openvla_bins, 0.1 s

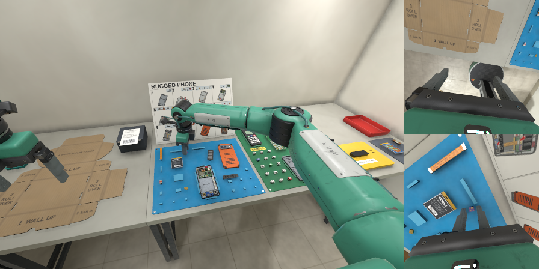R -78 72 754, -1 78 63, 14 -62 77, 25. L -390 106 368, 0 78 62, 98 -12 15, 110. Base. Camera 550, 0 -78 -63

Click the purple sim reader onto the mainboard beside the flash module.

128 128 128 128 128 128 42 128 128 128 128 128 128 255 128 128 128
